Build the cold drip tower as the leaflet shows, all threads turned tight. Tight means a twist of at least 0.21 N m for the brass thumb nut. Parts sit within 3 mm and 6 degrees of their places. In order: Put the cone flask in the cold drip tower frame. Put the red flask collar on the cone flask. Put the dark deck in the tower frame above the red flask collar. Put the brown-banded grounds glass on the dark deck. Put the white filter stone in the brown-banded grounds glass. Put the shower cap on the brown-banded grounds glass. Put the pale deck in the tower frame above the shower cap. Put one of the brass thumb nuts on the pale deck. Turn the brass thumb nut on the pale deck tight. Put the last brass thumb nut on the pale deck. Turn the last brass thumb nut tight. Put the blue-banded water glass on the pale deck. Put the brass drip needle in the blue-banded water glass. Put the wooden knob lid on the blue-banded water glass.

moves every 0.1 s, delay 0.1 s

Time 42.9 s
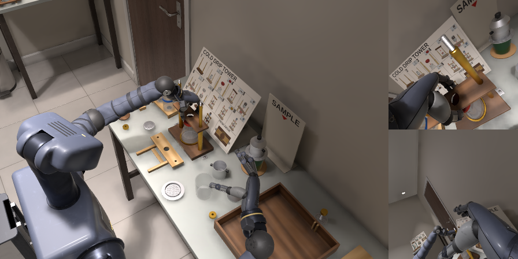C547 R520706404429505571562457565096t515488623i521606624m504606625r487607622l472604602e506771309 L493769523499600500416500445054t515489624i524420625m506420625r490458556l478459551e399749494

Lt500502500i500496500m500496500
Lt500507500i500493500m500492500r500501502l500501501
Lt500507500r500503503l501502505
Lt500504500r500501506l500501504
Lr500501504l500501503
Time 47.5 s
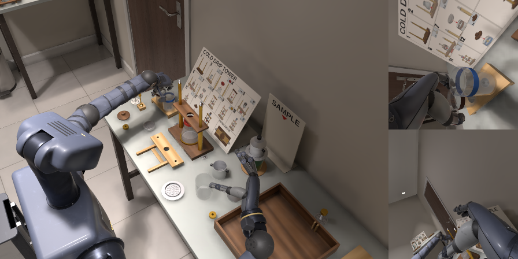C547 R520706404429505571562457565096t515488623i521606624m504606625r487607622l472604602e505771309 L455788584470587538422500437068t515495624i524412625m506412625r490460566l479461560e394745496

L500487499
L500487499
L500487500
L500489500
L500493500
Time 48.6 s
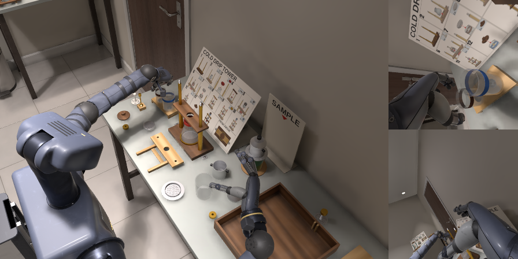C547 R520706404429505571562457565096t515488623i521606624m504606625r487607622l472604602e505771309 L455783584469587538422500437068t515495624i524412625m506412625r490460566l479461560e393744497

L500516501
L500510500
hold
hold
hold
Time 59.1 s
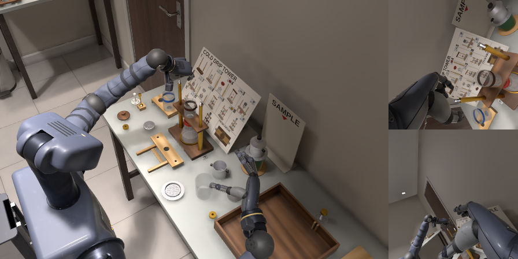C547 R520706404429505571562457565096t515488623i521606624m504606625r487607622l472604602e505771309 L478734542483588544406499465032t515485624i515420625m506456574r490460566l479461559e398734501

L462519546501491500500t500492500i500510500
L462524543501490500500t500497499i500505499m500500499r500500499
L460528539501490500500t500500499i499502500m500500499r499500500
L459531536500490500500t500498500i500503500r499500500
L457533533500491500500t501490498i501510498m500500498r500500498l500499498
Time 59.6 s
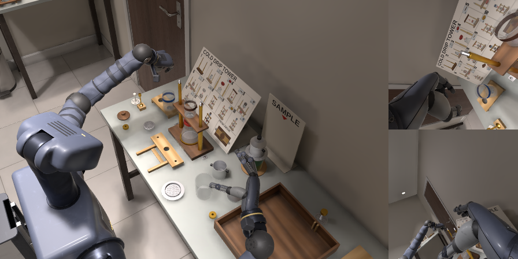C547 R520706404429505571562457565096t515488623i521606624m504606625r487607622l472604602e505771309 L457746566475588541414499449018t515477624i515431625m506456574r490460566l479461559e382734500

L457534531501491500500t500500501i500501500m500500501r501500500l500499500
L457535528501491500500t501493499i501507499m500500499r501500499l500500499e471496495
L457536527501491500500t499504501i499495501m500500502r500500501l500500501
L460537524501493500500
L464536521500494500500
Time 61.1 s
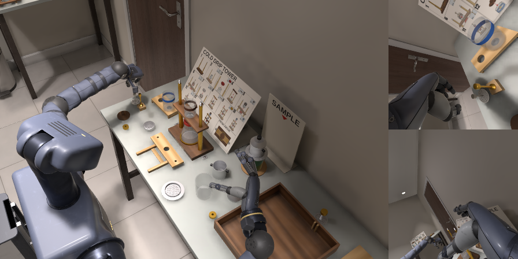C547 R520706404429505571562457565096t515488623i521606624m504606625r487607622l472604602e506771309 L422780587467588535428500431016t515475624i515432625m506456575r490460566l478461559e367736496

L502528498
L501531499
L500527499
L500519500
L500510500
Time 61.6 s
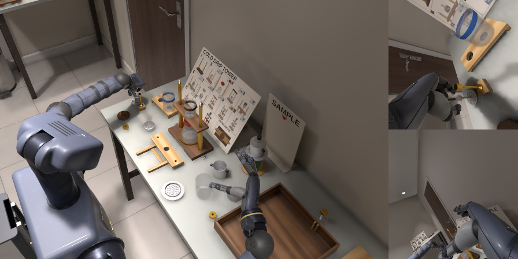C547 R520706404429505571562457565096t515488623i521606624m504606625r487607622l472604602e506771309 L423794587467588535428500431016t515475624i515432625m506456575r490460566l478461559e369742494

hold
hold
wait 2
Lt500496500i500503500
Lt500495500
Lt500495500i500504500
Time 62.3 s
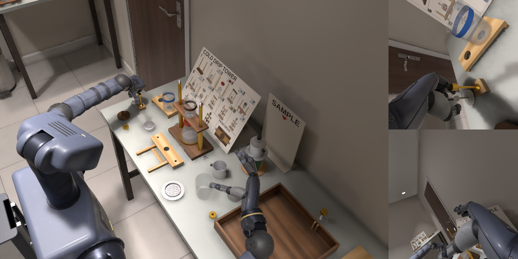C547 R520706404429505571562457565096t515488623i521606624m504606625r487607622l472604602e506771309 L423795586467588535428500431012t515472624i515434625m506457575r490460566l478461559e369742494

Lt500496500i500504500
Lt500496500i500504500
Lt500496500i500504500
Lt500496500i500504500
Lt500496500i500504500
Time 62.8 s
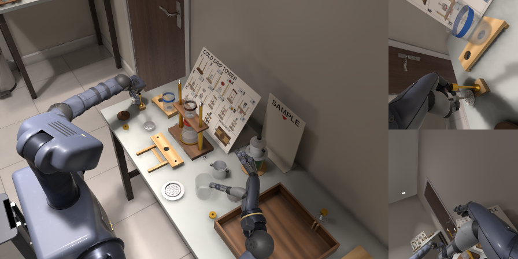C547 R520706404429505571562457565096t515488623i521606624m504606625r487607622l472604602e506771309 L423795586467588535428500431004t515467624i516439625m506457575r490460566l478461559e369742494

Lt500501500i500501500
Lt501496499i501504499m500500499
Lt501492497i501508497m500500497r500500497l501500498
Lt501488496i502510496
L500499500m500500497r500500497l501500497
L500494500t501489497i502510497m500500497r500500497
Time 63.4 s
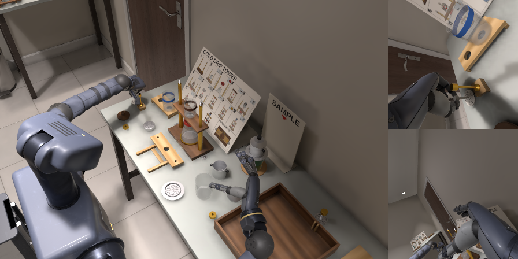C547 R520706404429505571562457565096t515488623i521606624m504606625r487607622l472604602e506771309 L423795587467588535428500431001t515465624i516441625m506456572r490460563l479461557e369742494

L501487500m500500497l500500498
L505476501500502500500m500500497r500500497l500500498
L510466503500505500500m500500497r500500497l500499498
L517455506500508500500
L524448506500510500500m500500497r500499497l500499498
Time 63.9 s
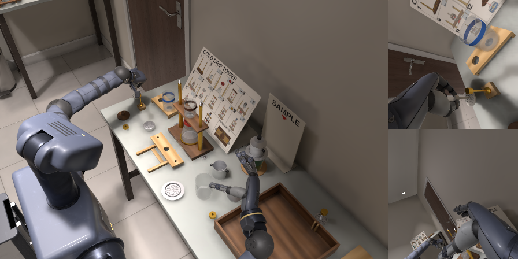C547 R520706404429505571562457565096t515488623i521606624m504606625r487607622l472604602e506771309 L427780588469587537423500436001t515465624i516441625m506456567r490460559l479460554e370738496

L531446504500512500500
L535446501500513500500i501511496m500500497l500499498
L538448496500514500500
L540451491500515500500m500499498r500499499
L541456485500515500500
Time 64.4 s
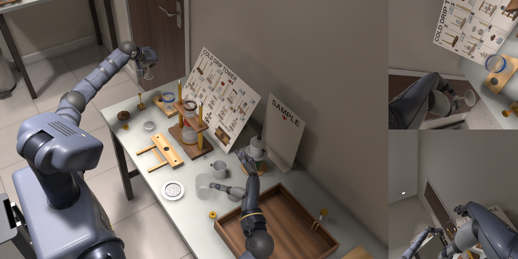C547 R520706404429505571562457565096t515488623i521606624m504606625r487607622l472604602e506771309 L447752588479587544410500457001t515465624i516441625m506456564r490459557l478459551e386732501

L542462479500515500500
L544467472500515500500r499498499
L545470466500515499500
L545475461500516499500
L543479457500516500500
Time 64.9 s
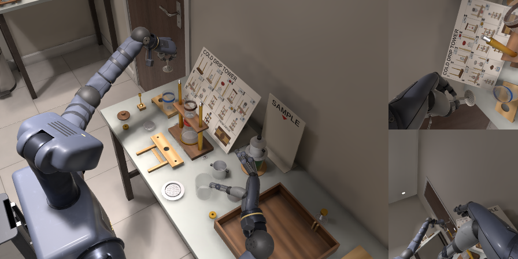C547 R520706404429505571562457565096t515488623i521606624m504606625r487607622l472604602e506771309 L472734572493587548401500485002t515465624i516441625m507455563r490457556l478458551e399728502

L540482454500515500500
L537485451499515500500
L532489447499514500500
L527493444500513500500e507504498
L517497443500512500500
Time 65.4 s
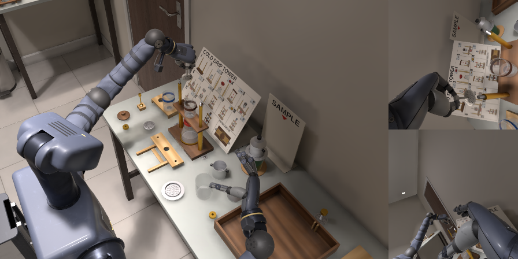C547 R520706404429505571562457565096t515488623i521606624m504606625r487607622l472604602e506771309 L492727545506587549401500512002t515465624i516441625m507455563r490457556l478459551e407729501

L507502444499511500500
L497510453499509500500
L493516465499507500500
L494517481
L497516494499501500500
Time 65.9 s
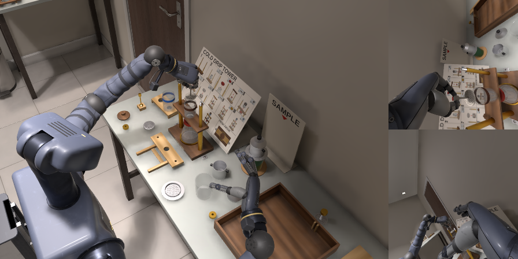C547 R520706404429505571562457566096t515488623i521606624m504606625r487607622l472604602e506771309 L492732523513587547404500527002t515465624i516441625m507455563r490457556l478459551e401735500

L499510500
hold
hold
hold
L500500500
hold
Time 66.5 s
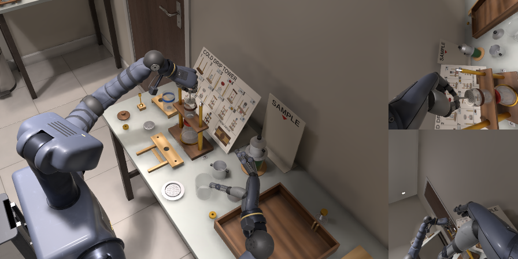C547 R520706404429505571562457565096t515488623i521606624m504606625r487607622l472604602e506771309 L492735523513588546404500527002t515465624i516441625m507455563r490457556l478459551e400736500

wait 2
L499501499500500499500
L499503499500501498500
L499504500
L499504500
L500504500
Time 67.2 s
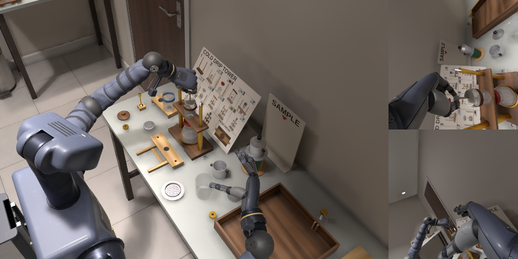C547 R520706404429505571562457565096t515488623i521606624m504606625r487607622l472604602e506771309 L492736523515587546404502528002t515465624i516441625m507455563r490457556l478459551e398738499

L500505500
L500505499
L500503499
L500501500
hold
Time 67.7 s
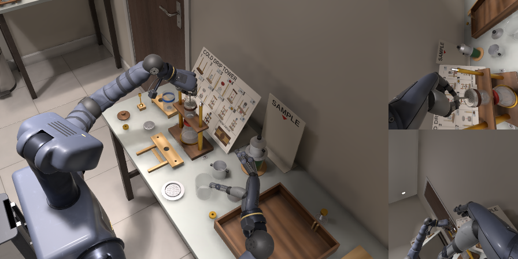C547 R520706404429505571562457565096t515488623i521606624m504606625r487607622l472604602e506771309 L492738523515587546404502528002t515465624i516441625m507455563r490457556l478459551e397738499

hold
L500508500
L500517500
L500521500
L500521500
L499519500
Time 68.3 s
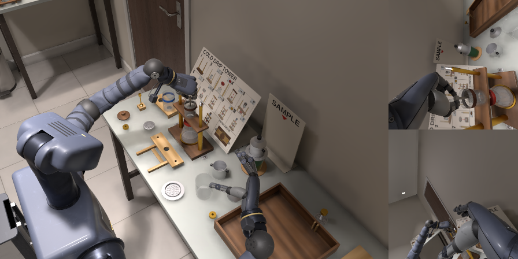C547 R520706404429505571562457565096t515488623i521606624m504606625r487607622l472604602e506771309 L492746523515587546404502528002t515465624i516441625m507455563r490457556l478459551e395742498

L499515500
L500508500
hold
L500500499
hold
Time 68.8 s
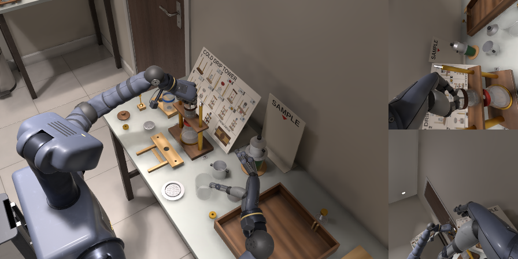C547 R520706404429505571562457565096t515488623i521606624m504606625r487607622l472604602e506771309 L492751523515587546404502528002t515465624i516441625m507455563r490457556l478459551e393743497

Lt500492498i501508498
Lt500497499i500503499
Lt500501500i500499500
L500500500t500502500i500498500
hold
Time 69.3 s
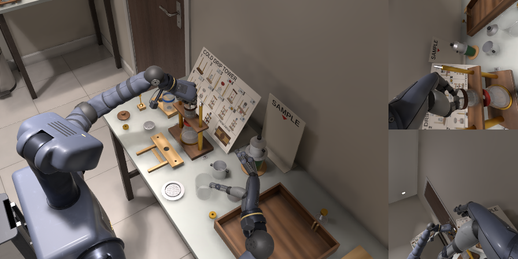C547 R520706404429505571562457565096t515488623i521606624m504606625r487607622l472604602e506771309 L492751522515587546404502528003t515466624i516440625m507455563r490457556l478459551e393743497

Li500499500
L500500500
L500492500
L499484499500499500500t501501500
L496480496
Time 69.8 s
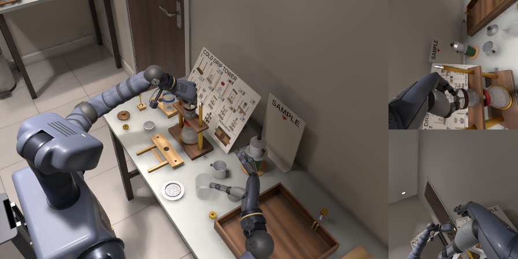C547 R520706404429505571562457565096t515488623i521606624m504606625r487607622l472604602e506771309 L492748523515587546404502528005t515467624i516439625m507455563r490457556l478459551e394742498

L491484491500498500500m500500502r500501502l500501502
L483492484500496500500t500501500m500500504r500502506l500501503
L476503479500494500500m500501504r500501504l501503504
L471512479499493500500m500501507r501503504l501501505
L469519481499493500500i500499500m500500505r500502504
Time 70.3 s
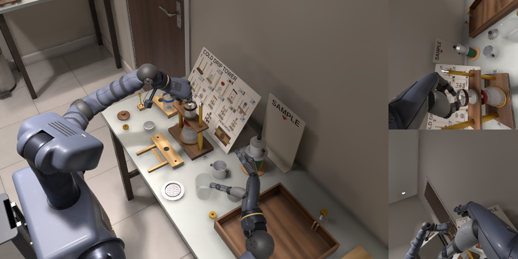C547 R520706404429505571562457565096t515488623i521606624m504606625r487607622l472604602e506771309 L483745515512587547402502520006t515468624i516439625m507456567r490459560l478461555e384741498

L471524487499493501500
L474528494499493501500m500500502r500500502l500500502
L476532503499492500500m500500502r500500502
L476537510499491500500
L478542518499489501500m500500502r500499501
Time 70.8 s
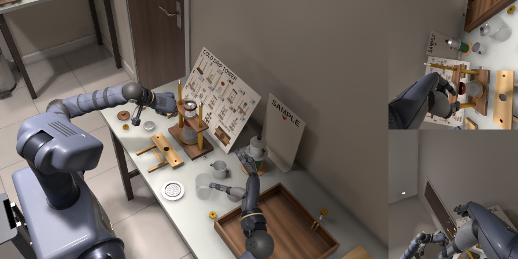C547 R520706404429505571562457565096t515488623i521606624m504606625r487607622l472604602e506771309 L468760511505588547400502506006t515468624i516438625m507456572r490461565l478461559e364737494

L482546524499488501500r500499501
L487548529499488500500
L491549532499489500500
L495547532499490500500
L499543530499491500500
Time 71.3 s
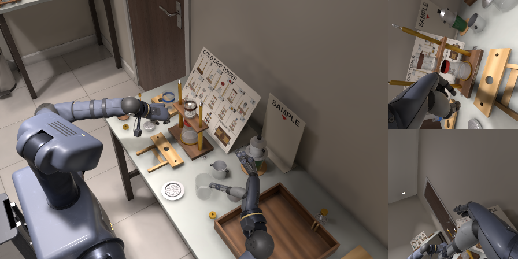C547 R520706404429505571562457565096t515488623i521606624m504606625r487607622l472604602e506771309 L460785526494589545401501485006t515468624i516438625m507456574r490460566l478461559e360744490

L502535525500494500500
L503526519500496500500
L502514510
hold
L500500500501500500500
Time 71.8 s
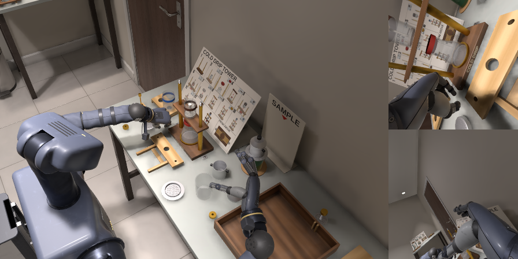C547 R520706404429506571562457565096t515488623i521606624m504606625r487607622l472604602e506771309 L460800536490590543403501476006t515468624i516438625m507456574r490460566l478461559e365751488

hold
hold
hold
R500496500e500496500 L500496499e501499498
R500491500e500490500 L500490499e501493498
R500485499e499484500 L500484500e501485499
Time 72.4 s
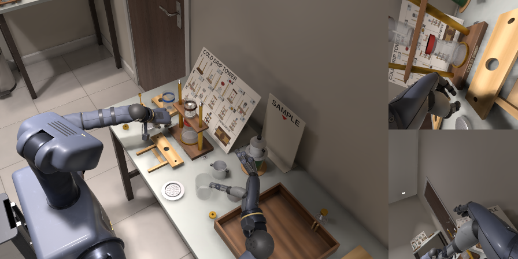C547 R520705404429505571562457565096t515488623i521606624m504606625r487607622l472604602e506769309 L460798536490589544403501476006t515468624i516438625m507456574r490460566l478461559e365750487

R500479499e500480500 L500479500e501480500
R499474500e503476500 L500474500e500477501
R499473500e504476500 L500473500e500476502
R500477500e502478500 L500477500e500478501
R500480500e500480500 L500480500e500480500
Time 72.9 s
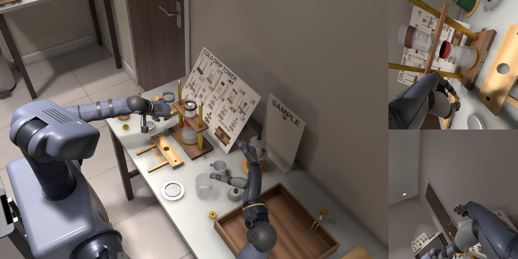C547 R520692404429505571562457565096t515488623i521606624m504606625r487607622l472604602e507757309 L460786536490589544403501476006t515468624i516438625m507456574r490460566l478461559e365738488

R500482500e499481500 L500481500e500481500
R500481500e499481500 L500481500e500480500
R500480500e499480500 L500480499e500480500
R500480500e499480500 L500480500e500480500
R500480500e500480500 L500480500e500480500
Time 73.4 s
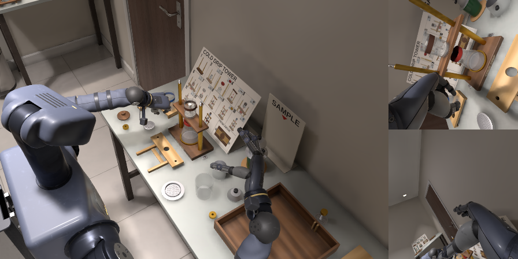C547 R520681404429505571562457565096t515488623i521606624m504606625r487607622l472604602e507746309 L460775536490589544403501476006t515468624i516438625m507456574r490460566l478461559e365727487

R500479500e500480500 L500479500e500480500
R500479499e500479500 L500479500e500479500
R500480499e499480500 L500480499e500479500
R500482500e498481500 L500482500e500480499
R500487500e496484499 L500487500e501483498
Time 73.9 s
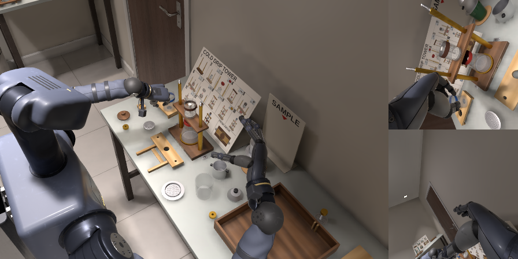C547 R520670404429506571562457566096t515488623i521606624m504606625r487607622l472604602e506735309 L460764536490589544403501476006t515468624i516438625m507456574r490460566l478461559e365716487

R500493500e497491499 L500493500
hold
L500500500
hold
hold
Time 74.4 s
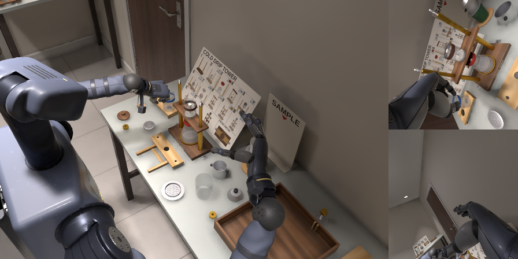C547 R520668404429505571562457565096t515488623i521606624m504606625r487607622l472604602e505733309 L460762536490589544403501476006t515468624i516438625m507456574r490460566l478461559e365714487

L499498500t499502500i499499500
L495494500500499500500t499510500i499490500
L491492501500498500500t500518500i500482500
L484499502499497500500t500524500i499476500
L477510503499496500500t500519500i500481500
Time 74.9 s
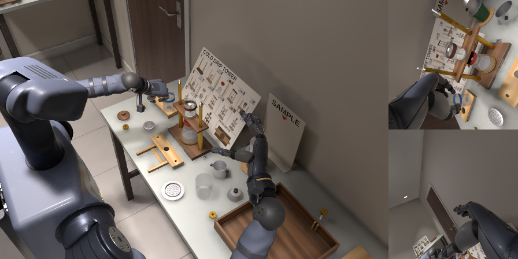C547 R520668404429505571562457565096t515488623i521606624m504606625r487607622l472604602e506733309 L457759536490589543403501474025t515480624i515425626m507456574r490460566l478461559e362711487

L471521505499494500500t500512500
L470529506499493500500
L475532507500492500500
L484533507500493500500
L494536508500493501500
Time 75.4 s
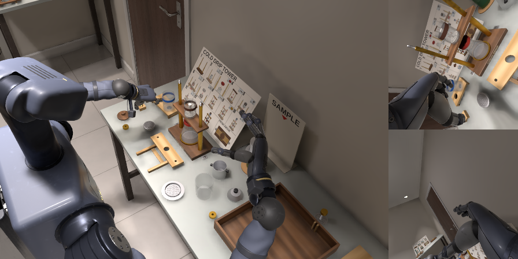C547 R520667404429506571562457565096t515488623i521606624m504606625r487607622l472604602e506733309 L443773539485590540407501463048t515496624i515410625m507456574r490460566l478461559e355714482

L502539509499493500500
L505541507499493500500
L505541505500494500500
L503533502500496500500
L501522500
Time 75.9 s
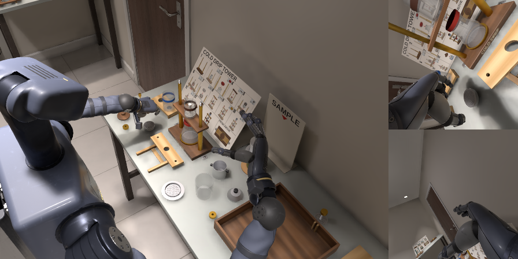C547 R520668404429506571562457565096t515488623i521606624m504606625r487607622l472604602e506733309 L444795542480591537412500452048t515496624i515410625m507456574r490460566l478461559e366728476

L500510500
hold
L500500500
hold
hold
L500507500
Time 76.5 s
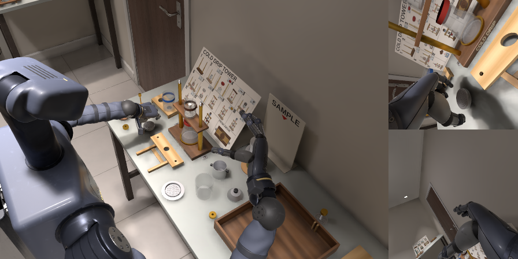C547 R520668404429505571562457565096t515488623i521606624m504606625r487607622l472604602e506733309 L444799543479591537413500451048t515496624i515410625m507456574r490460566l478461559e367730475

L500514500
L500515500
L500512500501500500500
L499507500
L500502500
